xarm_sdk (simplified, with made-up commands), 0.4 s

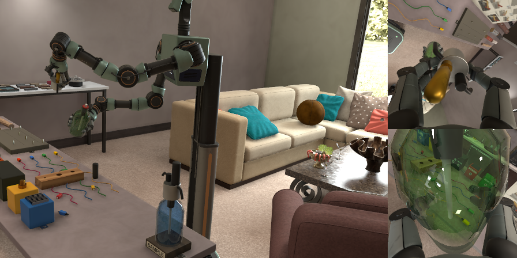R 593 -82 171, 59 71 -39, 80 -44 40, 66, tips 0 -43 144, 12 39 146, -12 42 146. L 682 54 439, 8 -61 -79, 72 -51 46, 46, tips 0 34 145, 12 -29 146, -12 -29 146. Base. Camera 637 1937 720, -32 -91 -26, -95 31 7
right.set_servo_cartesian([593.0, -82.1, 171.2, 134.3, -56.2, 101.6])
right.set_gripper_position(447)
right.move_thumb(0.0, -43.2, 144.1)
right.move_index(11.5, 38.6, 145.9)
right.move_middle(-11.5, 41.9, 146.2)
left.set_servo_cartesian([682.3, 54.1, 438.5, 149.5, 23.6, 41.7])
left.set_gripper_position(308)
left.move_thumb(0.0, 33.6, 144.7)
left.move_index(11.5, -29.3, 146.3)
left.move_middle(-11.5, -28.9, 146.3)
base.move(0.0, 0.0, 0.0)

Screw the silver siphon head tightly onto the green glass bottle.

right.set_servo_cartesian([591.8, -83.7, 172.5, 134.5, -56.1, 101.4])
right.set_gripper_position(345)
right.move_thumb(0.0, -12.4, 138.1)
right.move_index(11.5, 9.1, 139.4)
right.move_middle(-11.5, 11.2, 140.3)
left.set_servo_cartesian([681.3, 52.5, 440.0, 149.6, 23.5, 41.7])
left.set_gripper_position(208)
left.move_thumb(0.0, 0.1, 132.9)
left.move_index(11.5, -0.4, 136.3)
left.move_middle(-11.5, 0.0, 136.3)
base.move(-0.1, -0.2, 0.0)
